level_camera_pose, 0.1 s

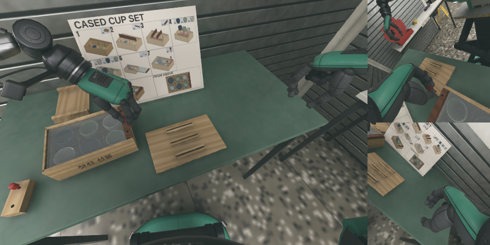R 295 256 266, -1 100 0, -51 -1 86, 30, tips 15 24 124, 24 69 125, 7 69 125, -10 40 66, -21 39 60. L -152 326 247, 8 100 -2, -99 8 15, 6, tips 16 -37 124, 24 -56 125, 6 -59 125, -10 -41 58, -20 -38 54. Base. Camera 1257, 1 81 59, 100 -2 0
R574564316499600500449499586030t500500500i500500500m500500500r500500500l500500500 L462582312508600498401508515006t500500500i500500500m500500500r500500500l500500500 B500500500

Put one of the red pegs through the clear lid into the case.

R574564316499600500449499586029 L459583310506600499401506515000t500492498i499502499m500506497l501500500
